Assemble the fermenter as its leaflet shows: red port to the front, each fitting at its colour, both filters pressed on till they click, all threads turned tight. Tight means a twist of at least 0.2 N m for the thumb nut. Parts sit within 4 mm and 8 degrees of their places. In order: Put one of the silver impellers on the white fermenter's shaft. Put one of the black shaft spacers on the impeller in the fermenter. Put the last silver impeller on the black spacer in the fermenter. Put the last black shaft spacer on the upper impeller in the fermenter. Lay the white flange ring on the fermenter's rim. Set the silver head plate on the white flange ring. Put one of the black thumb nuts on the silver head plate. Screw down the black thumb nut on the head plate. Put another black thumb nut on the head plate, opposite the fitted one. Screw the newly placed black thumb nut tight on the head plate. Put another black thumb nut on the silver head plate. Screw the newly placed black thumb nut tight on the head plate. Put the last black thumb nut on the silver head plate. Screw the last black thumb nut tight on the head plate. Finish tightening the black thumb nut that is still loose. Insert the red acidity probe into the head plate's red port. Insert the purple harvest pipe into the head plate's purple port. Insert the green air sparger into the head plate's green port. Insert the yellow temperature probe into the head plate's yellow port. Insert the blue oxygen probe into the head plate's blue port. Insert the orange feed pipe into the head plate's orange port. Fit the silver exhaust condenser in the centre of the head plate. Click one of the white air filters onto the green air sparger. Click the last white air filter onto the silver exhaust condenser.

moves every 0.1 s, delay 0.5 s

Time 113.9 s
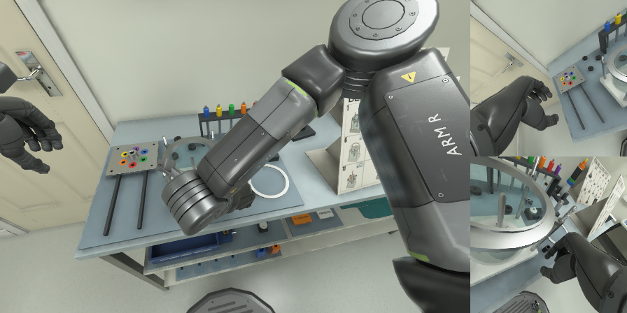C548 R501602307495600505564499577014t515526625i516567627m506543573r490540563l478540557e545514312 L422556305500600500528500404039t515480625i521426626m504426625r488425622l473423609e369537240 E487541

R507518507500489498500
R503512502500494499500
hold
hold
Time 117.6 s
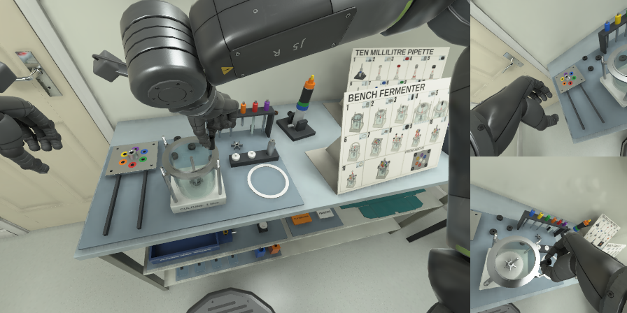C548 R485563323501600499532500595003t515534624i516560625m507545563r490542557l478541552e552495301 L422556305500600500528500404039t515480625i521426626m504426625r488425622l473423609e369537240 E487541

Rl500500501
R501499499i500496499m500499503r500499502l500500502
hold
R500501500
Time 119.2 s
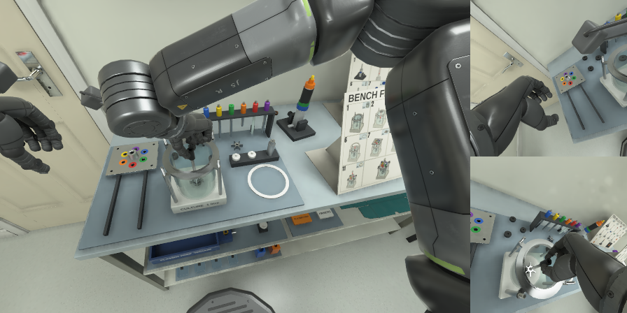C548 R477575326500600501532500595003t516534624i515561625m507544566r490542559l478541553e544500304 L422556305500600500528500404039t515480625i521426626m504426625r488425622l473423609e369537240 E487541

R501517499
R501518499
R501517499
R501515499
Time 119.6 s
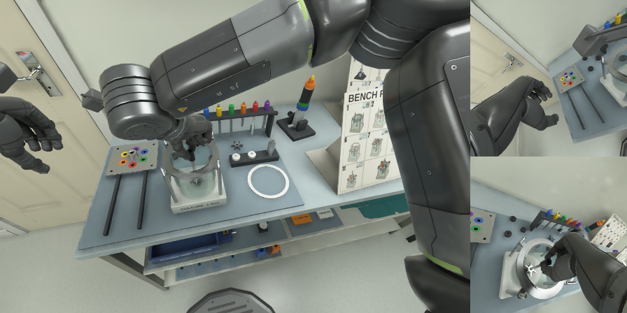C548 R477576326500600501532500595003t516534624i515561625m507544566r490542559l478541553e544501304 L422556305500600500528500404039t515480625i521426626m504426625r488425622l473423609e369537240 E487541

R501509499
hold
hold
Rt500504499m500500501r500500501l501499501
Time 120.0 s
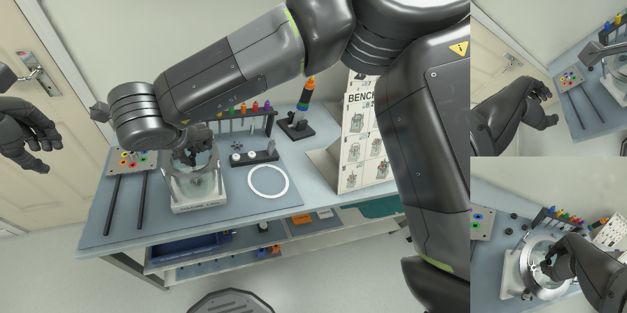C548 R477582326500600501532500595003t516534624i516561625m507544566r490542559l478541553e542504306 L422556305500600500528500404039t515480625i521426626m504426625r488425622l473423609e369537240 E487541

hold
Rt500502499i501498499
Rt501500500i500501500m500500499r500500499l500501499
Rt500499500m500500499
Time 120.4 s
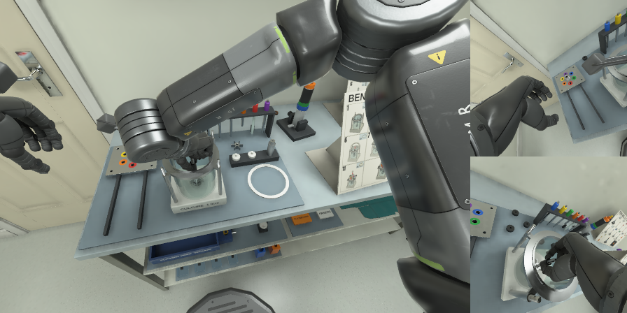C548 R477587326500600501532500595003t516534624i516561625m507544566r490542559l478541553e541506307 L422556305500600500528500404039t515480625i521426626m504426625r488425622l473423609e369537240 E487541

Rt500498500i499502500
Rt500498500i500502500
Rt500497500i500503500
Rt500495500i500503500m500500502r500500502l500499502
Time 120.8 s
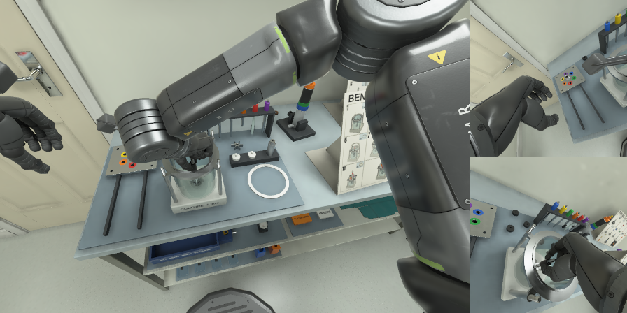C548 R477587326500600501532499595003t515534624i516561625m507544567r490542560l479540554e541506307 L422556305500600500528500404039t515480625i521426626m504426625r488425622l473423609e369537240 E487541

Ri500503500m499500505r500498503l500498503
Rr500497504l500499502
Rm499501504r500498503l500500502
Rm500500503r500500502l501500502
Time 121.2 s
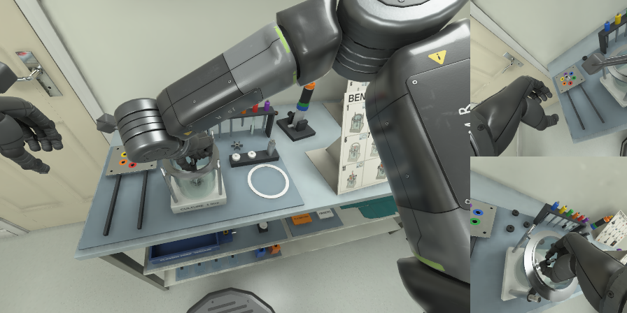C548 R477587326499600501532499595007t515532624i515563625m507544566r490542559l478541553e541506307 L422556305500600500528500404039t515480625i521426626m504426625r488425622l473423609e369537240 E487541

Rm500500503r500500502
Rm500500503r500501502l500500502
R501500500m500500504l500500502
Rr500501501
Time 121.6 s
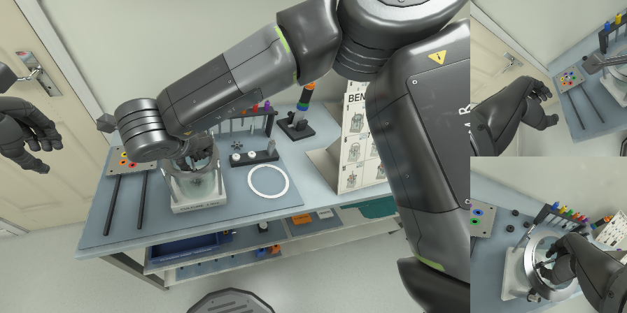C548 R477587326499600501532499595013t515527624i516567625m506543570r490540562l478540556e541506307 L422556305500600500528500404039t515480625i521426626m504426625r488425622l473423609e369537240 E487541

R501498500t500496500i500504500m500501504
R501486500t500490500i500509500
R502470500t500489500i500511500m500501503
R507457504501501501500i499507500m500500499r500500501
R515455509502503503500l500499501e524479489
R528464520502505505500
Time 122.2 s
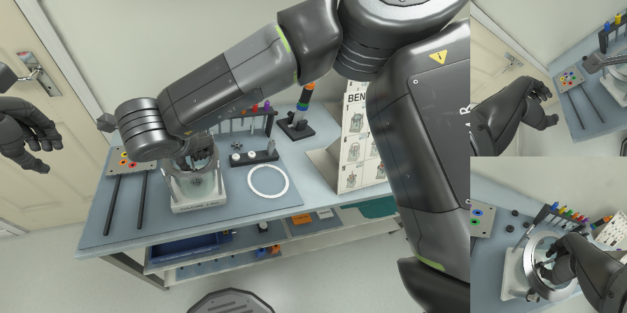C548 R477586326499600501532499595013t515527624i516567625m506543573r490540565l478540559e541506307 L422556305500600500528500404039t515480625i521426626m504426625r488425622l473423609e369537240 E487541

R539477529503507506500
R545491536503508507500
R545499538503508507500
R541509538503507507500
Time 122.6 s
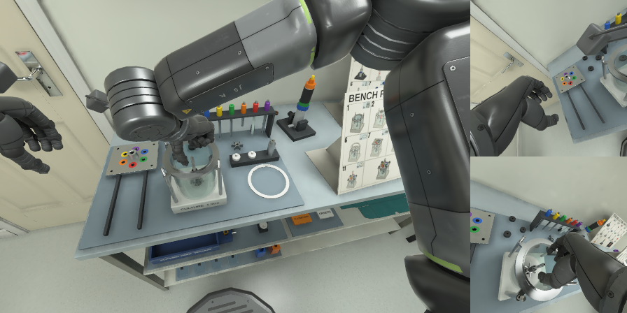C548 R478574327499600502533499595029t515516624i515578625m506544576r490540566l478540559e545501305 L422556305500600500528500404039t515480625i521426626m504426625r488425622l473423609e369537240 E487541

R536518537504508506500
R528530536504508506500e520520509
R521538535504507506500e511523511
R514544532503507506500e504527514
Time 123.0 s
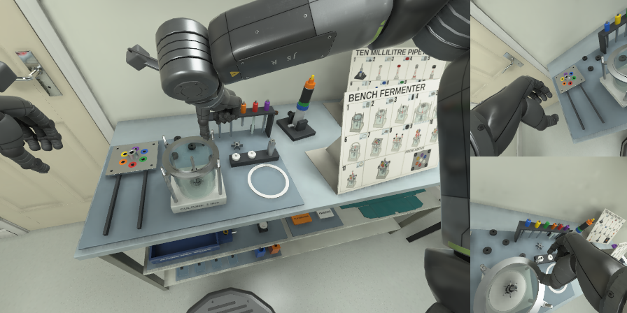C548 R493566339490599506542499591030t515516624i515578625m506544575r490540566l478539560e561498303 L422556305500600500528500404039t515480625i521426626m504426625r488425622l473423609e369537240 E487541

R509547530503507506500e500529515
R505548527504506506500e494529515
R502548523504506505500
R500542519503505504500
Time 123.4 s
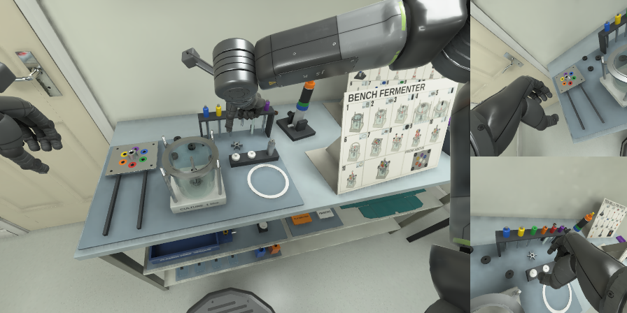C548 R505575354482598512551499586030t515516624i515578625m506544575r490540566l478539560e574505306 L422556305500600500528500404039t515480625i521426626m504426625r488425622l473423609e369538239 E487541

R498533515502504504500
R499520508
L501499499
hold
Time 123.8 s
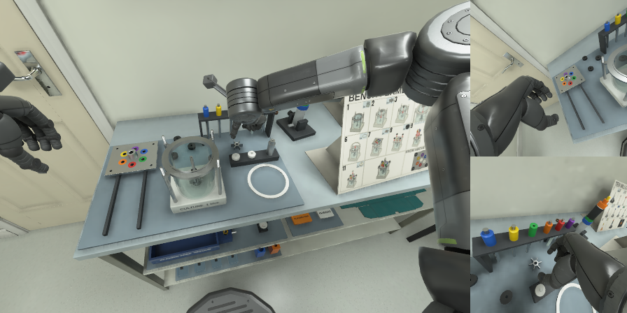C548 R509594366476595518558499581030t515516624i515578625m506544575r490540566l478539560e574516311 L422556305500600500528500404039t515480625i521426626m504426625r488425622l473423609e369537239 E487541

hold
hold
R500508500
R500516500e499515504
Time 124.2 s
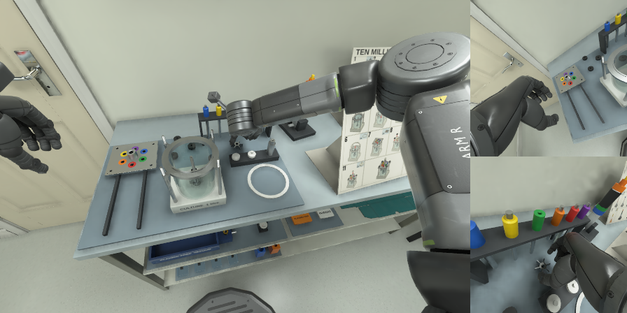C548 R508606372473594521562500578030t515516624i515578625m506544575r490540566l478539560e571525315 L422556304500600500528500404039t515480625i521426626m504426625r488425622l473423609e369537239 E487541

R500520499500501500500e501522505
R501516499e501520504
R501510499e500511502
hold
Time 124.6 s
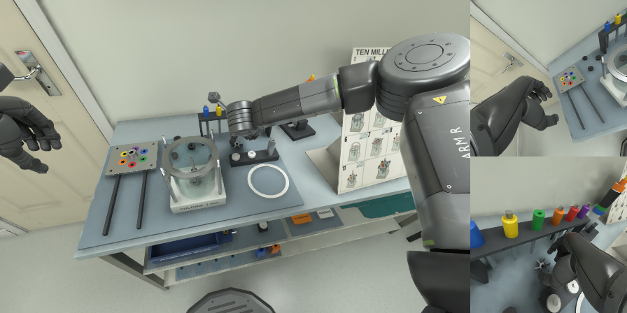C548 R508607372473594521562500578030t515516624i515578625m506544575r490540566l478539560e571526315 L422556305500600500528500404039t515480625i521426626m504426625r488425622l473423609e369537239 E487541

hold
hold
Rt500503500i500497500
Rt500506500i500495500
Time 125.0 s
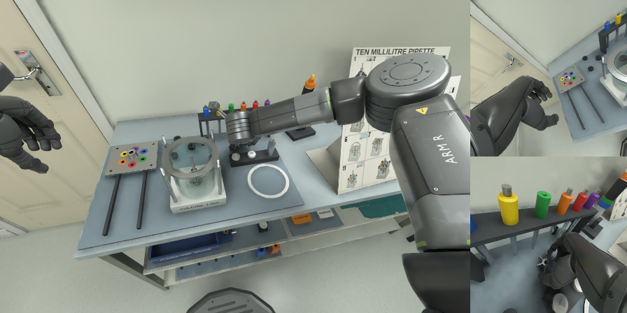C548 R508614372474594521563500578030t515516624i515578625m506544575r490540566l478539560e571533317 L422556305500600500528500404039t515480625i521426626m504426625r488425622l473423609e369537239 E487541

Ri500495500
Rt500504500i500495500
Rt500503500i500495500
Rt500503500i500495500
Rt500503500i500495500
Rt500503500i500495500
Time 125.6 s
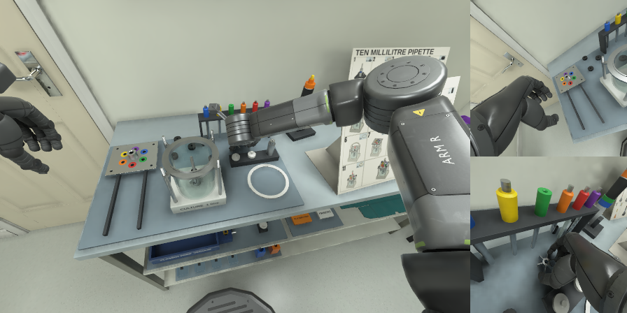C548 R508614372473594521563500578026t515518624i515575625m506544575r490540566l478539560e571533317 L422556305500600500528500404039t515480625i521426626m504426625r488425622l473423609e369537239 E487541

Rt499503500i500495500
Rt499504500i500495500
Ri500495500
Rt500504500i500494500
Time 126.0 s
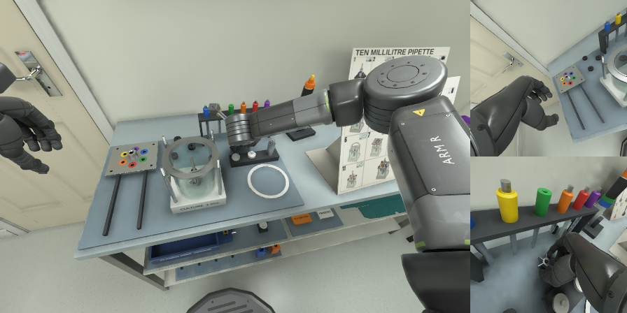C548 R508614372473594521563500578019t515523624i515570625m506544575r490540566l478539560e571533317 L422556305500600500528500404039t515480625i521426626m504426625r488425622l473423609e369537239 E487541

Rt500504500i500494500
Rt500504500i500497500
Rt500501500i500497499
Rt500505499i501492498m500500499r500500499l501500499
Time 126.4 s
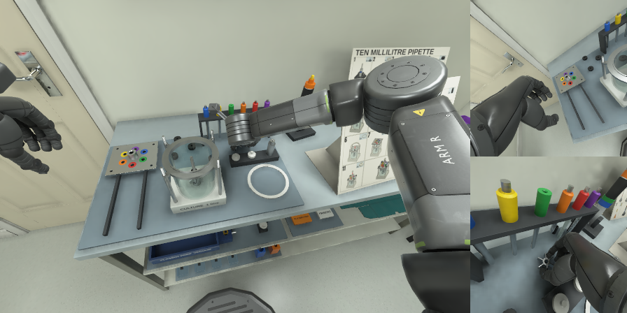C548 R508614372473594521563500578012t515527624i515563626m506544575r490540566l478539560e571533317 L422556305500600500528500404039t515480625i521426626m504426625r488425622l473423609e369537239 E487541

Rt501509497i502488496m500500497r500500497l501500497
Rt501512497i502487496
Rm500500497r500500497l501500497
Rt501513497i502488496m500500497r500500497l501501497
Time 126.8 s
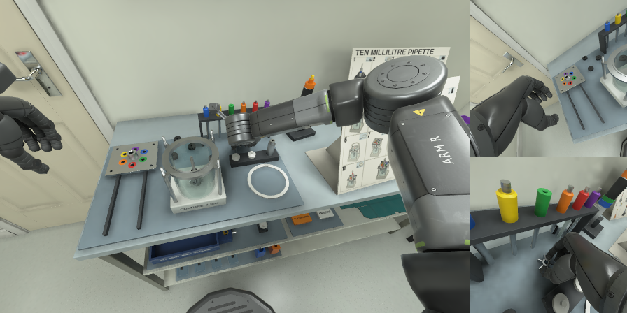C548 R508614372473594521563500578008t515529625i515560626m506544575r490540566l478539560e571533317 L422556305500600500528500404039t515480625i521426626m504426625r488425622l473423609e369537239 E487541

Rm500500497r500500497
Rt501512497m500500497r500500497l500500498
Rm500500497r500500497l500500498
hold
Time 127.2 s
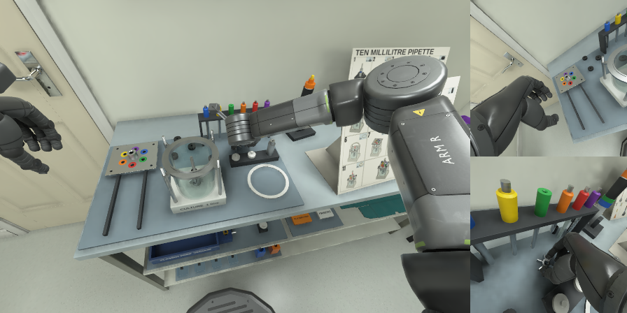C548 R508614372473594521563500578006t515529624i516558626m506544572r490540564l479539558e571533317 L422556305500600500528500404039t515480625i521426626m504426625r488425622l473423609e369537239 E487541

R501491499m500500497r500501497l500501498
R501478498
R501462496m500500497
R501451493m500500497r499501499l500501499
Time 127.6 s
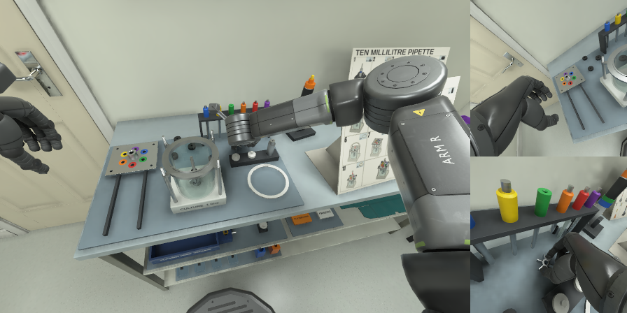C548 R508614372473594521563500578006t515530624i516558626m506544569r491540561l479540555e571533317 L422556305500600500528500404039t515480625i521426626m504426625r488425622l473423609e369537239 E487541

R500444490
R498441486
R494443482t502512497m500501499r500502499l500501499e502467487
R491444479
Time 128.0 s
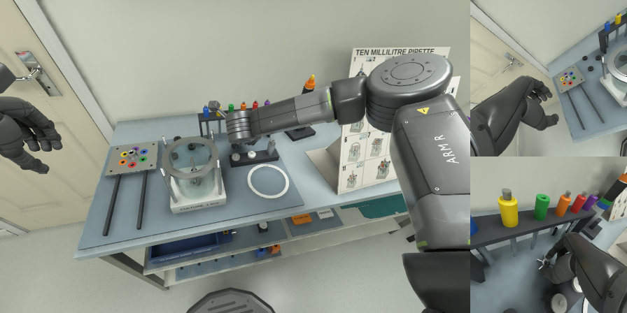C548 R508611372473594521563500578006t515530624i516558626m506544566r491541557l479540552e572531316 L422556305500600500528500404039t515480625i521426626m504426625r488425622l473423609e369537239 E487541

R486448473500497500500
R482455467500492500500
R476467461500487500500
R471478456500486500500
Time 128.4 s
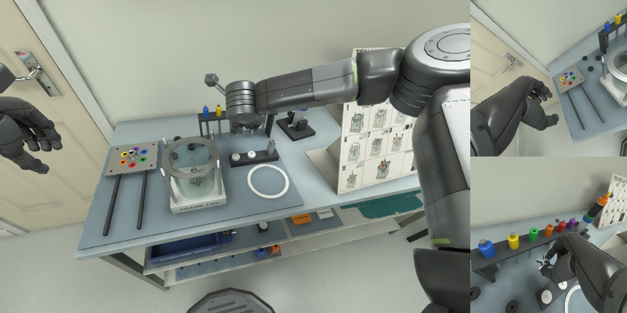C548 R507590368473594521563500578006t515530624i516558626m507544563r490541557l478541551e575521313 L422556305500600500528500404039t515480625i521426626m504426625r488425622l473423609e369537239 E487541

R468490454500485500500
R466498453500484500500
R468507455499485500500e480494500
R470514458499489500500
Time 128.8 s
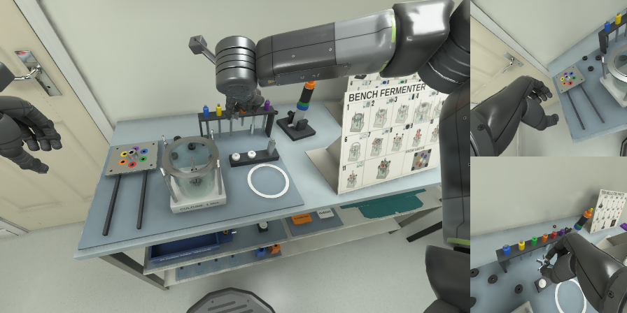C548 R502570358472594521559500581007t515530624i516558626m507545562r490543556l478542551e575509307 L422556305500600500528500404039t515480625i521426626m504426625r488425622l473423609e369537239 E487541

R477520467500494501500
R486523479
R495519490
R500510497
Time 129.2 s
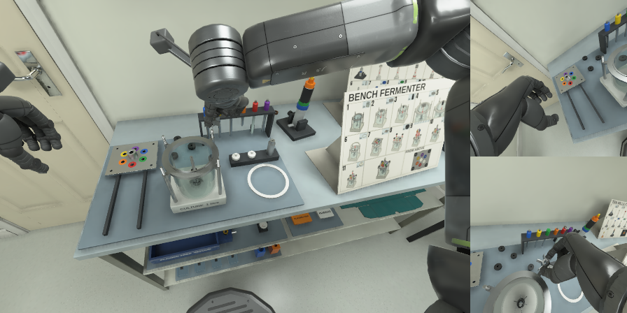C548 R489564340469594515541499591007t515530624i516558626m507545562r490543556l478542551e571504306 L422556305500600500528500404039t515480625i521426626m504426625r488425622l473423609e369537239 E487541

hold
R501499499
hold
hold
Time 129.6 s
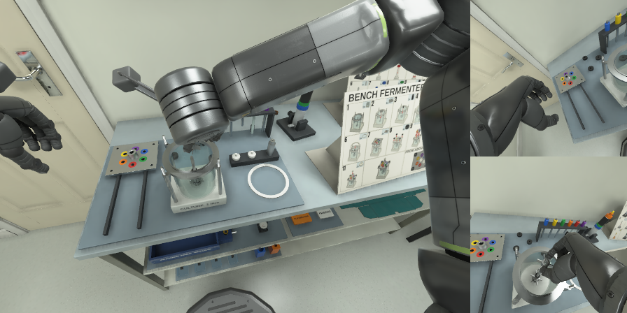C548 R479573327468594511531499595007t515530624i516558626m507545562r490543556l478542551e561505308 L422556305500600500528500404039t515480625i521426626m504426625r488425622l473423609e369537240 E487541

hold
R501499499499500500500
R501500499499500499500
R501501499499500499500
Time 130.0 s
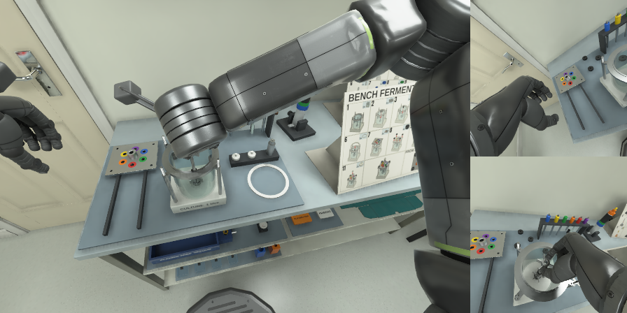C548 R478575326467594511532500595007t515530624i516558626m507545562r490543556l478542551e560506308 L422556305500600500528500404039t515480625i521426626m504426625r488425622l473423609e369537240 E487541

R501501499499500499500
R501502499499500499500
R501502499499500499500
R501503499
R501503499
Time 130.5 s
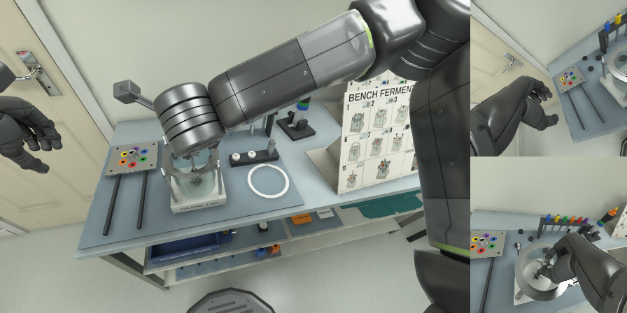C548 R478575326468594510532500595007t515530624i516558626m507545562r490543556l478542551e560506308 L422556305500600500528500404039t515480625i521426626m504426625r488425622l473423609e369537239 E487541

R501504499
R502504499
R501504499
hold
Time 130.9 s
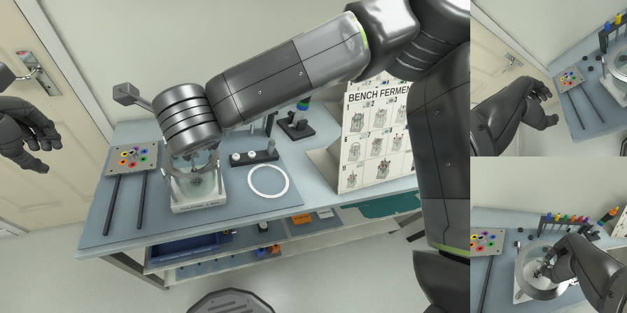C548 R478576326469595509531501595007t515530624i516558626m507545562r490543556l478542551e559506308 L422556305500600500528500404039t515480625i521426626m504426625r488425622l473423609e369537239 E487541

hold
hold
hold
hold
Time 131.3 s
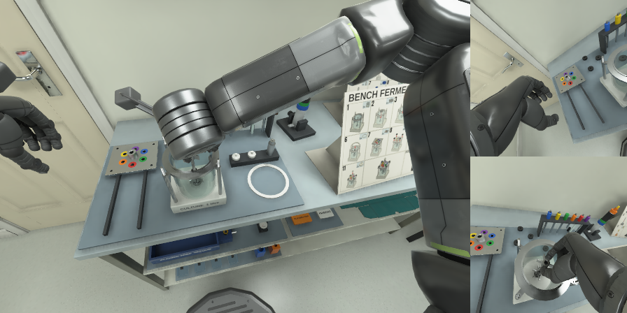C548 R478578326470595509532501595007t515530624i516558626m507545562r490543556l478542551e559507309 L422556305500600500528500404039t515480625i521426626m504426625r488425622l473423609e369537239 E487541

R501502500499500499500
R501504500499500497500
R500504500498500493500
R499502499497500491500
R499500500497500490500
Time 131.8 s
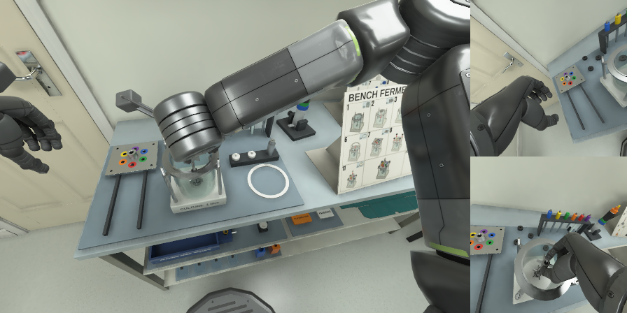C548 R478579326470595509532501595007t515530624i516558626m507545562r490543556l478542551e559507309 L422556305500600500528500404039t515480625i521426626m504426625r488425622l473423609e369537239 E487541

R499499500497500490500
R499499500497500490500
R499500500497499490500
R499502500497499490500
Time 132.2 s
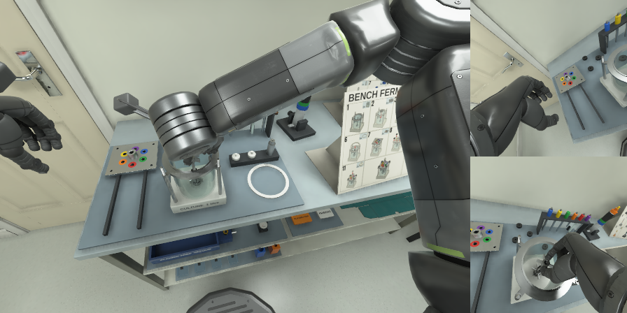C548 R478580326476597506532502595007t515530624i516558626m507545562r490543556l478542551e557508309 L422556305500600500528500404039t515480625i521426626m504426625r488425622l473423609e369537239 E487541

R499505499497500491500
R500510499
R501513499500500498500
R501510499
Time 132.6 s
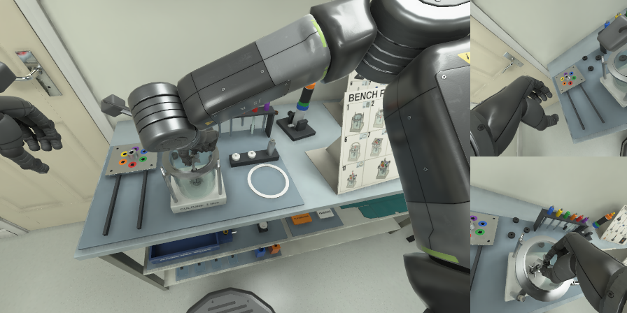C548 R478581326489599502532502595007t515530624i516558626m507545562r490543556l478542551e551507309 L422556305500600500528500404039t515480625i521426626m504426625r488425622l473423609e369537239 E487541

hold
hold
hold
Rt500506498i501494498
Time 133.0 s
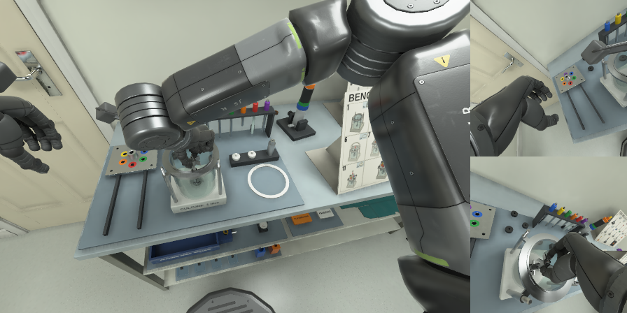C548 R478584326499600498532502595007t515530624i516558626m507545562r490543556l478542551e545508309 L422556305500600500528500404039t515480625i521426626m504426625r488425622l473423609e369537239 E487541

Rt500499500i500499500
Ri500501500
Rt500498500i500501500
Rt500498500i500502500
Rt501497500i500502500
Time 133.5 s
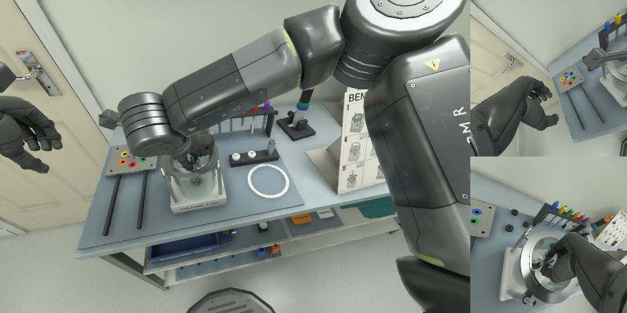C548 R478586326499600499531501595007t515530624i516558626m507545562r490543556l478542551e544509309 L422556305500600500528500404039t515480625i521426626m504426625r488425622l473423609e369537240 E487541

Rt500494500i499509499m500499504r500499504l500498503
Rt500497500i499507499
Rt499500500m500499508r500498507l501498506
Rt500502500i500501500m500500505r500500504l500500504
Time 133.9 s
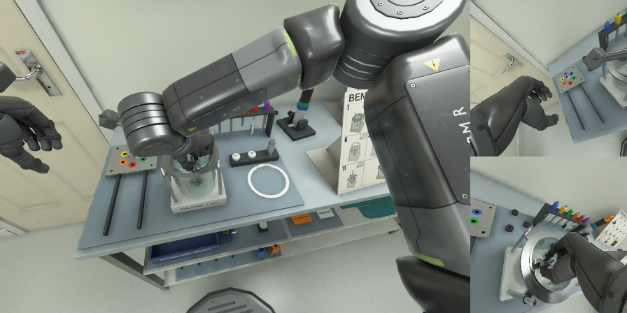C548 R478586326499600499531501595010t515528624i516560626m507545562r490543556l478542551e544509309 L422556305500600500528500404039t515480625i521426626m504426625r488425622l473423609e369537239 E487541

Rt500502500m500500504r500501503l500500502
Rm500500502r500500502l500500502
Rm500500502
Rm500500502
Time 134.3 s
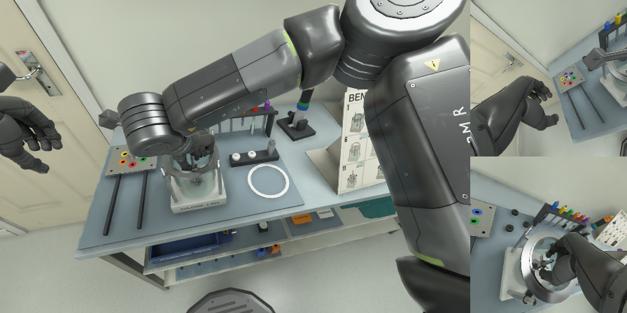C548 R478586326499600499531501595017t515523624i515568625m507544566r490542559l478540553e544509309 L422556305500600500528500404039t515480625i521426626m504426625r488425622l473423609e369537240 E487541

Rm499500502r500499501l501500501
R502497500t500497500i500503500m499500502r500499501
R502485500r500499501l500500501e502491495
R502471500m500500501r500500501
R505459505500500500500
R511456513499499498500
R519463527499498498500
